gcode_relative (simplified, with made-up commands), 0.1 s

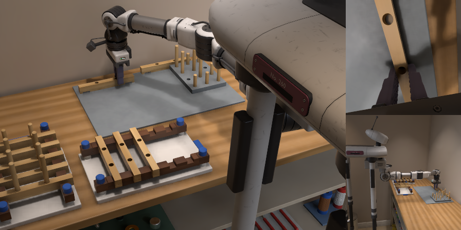R 911 179 29, 0 0 -100, 100 1 0, 17. Base. Camera -467 563 855, 76 -32 -57, -39 -92 0

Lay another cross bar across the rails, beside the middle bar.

G91 G1 X0.0 Y-0.1 Z3.4 A0.0 B0.0 C0.0 S0.0
